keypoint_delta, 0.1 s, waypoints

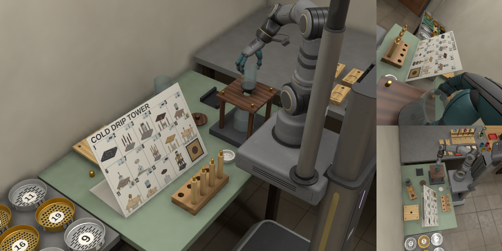R 216 941 1476, 0 100 0, -93 0 -36, 51, tips 13 7 104, 20 70 105, 5 70 105. Base. Camera 1237, 0 63 77, 100 1 0

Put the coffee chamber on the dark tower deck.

R500510498487500495513500505t501521497i499490499m500488497 B501499500
